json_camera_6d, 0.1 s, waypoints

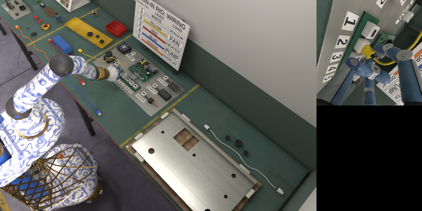R -217 -192 1636, 53 -9 84, 48 -79 -38, 31, tips 0 28 102, 19 10 147, -18 10 147. Base. Camera 2118, 0 -56 -83
{"arm": {"position": [-0.217, -0.192, 1.636], "rotation": [-0.700, -0.606, 0.377, 0.479, -0.790, -0.382], "gripper": 0.031, "thumb": [0.000, 0.028, 0.102], "index": [0.019, 0.010, 0.147], "middle": [-0.018, 0.010, 0.147]}, "base": [0.000, 0.000, 0.000]}

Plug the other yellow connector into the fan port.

{"arm": {"position": [-0.222, -0.191, 1.628], "rotation": [-0.699, -0.607, 0.377, 0.476, -0.789, -0.387], "gripper": 0.032, "thumb": [0.000, 0.028, 0.101], "index": [0.018, 0.010, 0.147], "middle": [-0.018, 0.010, 0.147]}, "base": [0.000, 0.000, 0.001]}
